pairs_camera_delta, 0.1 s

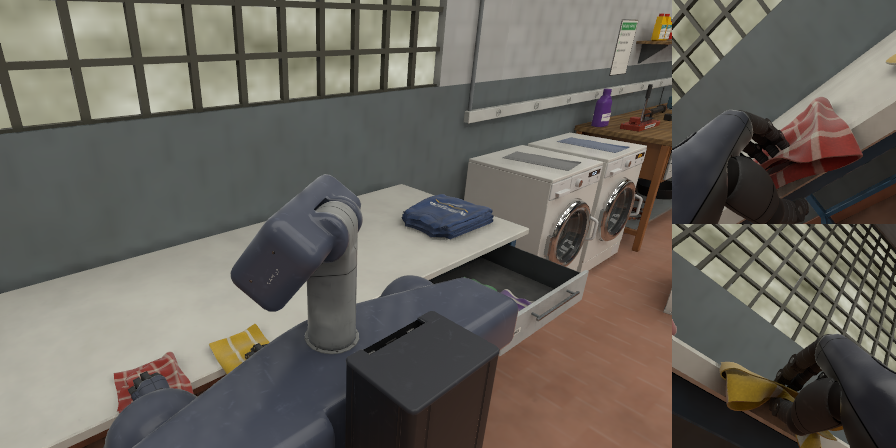R -222 358 1207, -59 -1 81, -19 -97 -15, 3, tips 16 38 124, 22 57 126, 4 56 125, -13 52 122, -27 52 109. L -432 417 1098, -42 47 78, 46 85 -26, 55, tips 15 -12 125, 21 -81 126, 4 -82 126, -13 -80 122, -27 -82 109. Base. Camera 1611, 0 -92 -40

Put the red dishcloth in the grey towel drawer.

R: position x=+0 y=+0 z=+1 rotation rx=-0.1 ry=+0.0 rz=+0.0 grip=-3 thumb thumb_x=+1 thumb_y=+18 thumb_z=-7 index index_x=-2 index_y=-13 index_z=-5 middle middle_x=+0 middle_y=-6 middle_z=-2 ring ring_x=+1 ring_y=-2 ring_z=-1 little little_x=+0 little_y=+0 little_z=+0 | L: position x=+0 y=-1 z=-2 rotation rx=-2.2 ry=+0.6 rz=-1.5 grip=-8 thumb thumb_x=+0 thumb_y=-4 thumb_z=+0 index index_x=+0 index_y=+4 index_z=+0 middle middle_x=+0 middle_y=+4 middle_z=+0 ring ring_x=+0 ring_y=+2 ring_z=+0 little little_x=+0 little_y=+2 little_z=+0 | base forward=+0 left=+0 turn_left=+0.0
